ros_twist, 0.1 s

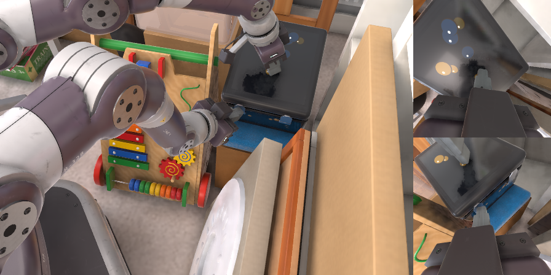R 596 72 348, 81 25 -53, 19 -97 -17, 0. L 713 104 416, 37 -3 -93, -21 -98 -5, 0. Camera 282 -336 1011, 28 48 -83, 87 -49 1

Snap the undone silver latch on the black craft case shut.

right_twist: {linear: {x: -0.046, y: -0.031, z: 0.016}, angular: {x: 0.00, y: 0.00, z: 0.00}}
right_gripper: {position: 0.000}
left_twist: {linear: {x: 0.000, y: 0.000, z: 0.000}, angular: {x: 0.00, y: 0.00, z: 0.00}}
left_gripper: {position: 0.000}
